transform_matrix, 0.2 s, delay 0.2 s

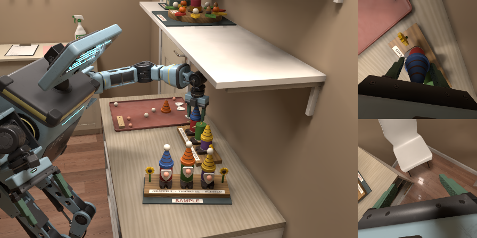R 367 -471 267, 55 -14 -82, -25 -97 0, 110. L 585 438 117, 1 1 -100, 96 -28 1, 66. Base. Camera 840 -1062 920, -20 86 -48, 97 25 5
right matrix: 0.796 -0.249 0.552 0.367 -0.204 -0.968 -0.144 -0.471 0.571 0.002 -0.821 0.267; gripper: 0.110
left matrix: 0.279 0.960 0.009 0.585 0.960 -0.280 0.013 0.438 0.015 0.005 -1.000 0.117; gripper: 0.066
base: 0.000 0.000 0.000

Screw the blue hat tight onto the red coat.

right matrix: 0.795 -0.249 0.553 0.367 -0.204 -0.968 -0.144 -0.471 0.571 0.002 -0.821 0.267
left matrix: -0.574 0.819 0.005 0.585 0.819 0.574 0.002 0.438 -0.001 0.006 -1.000 0.117
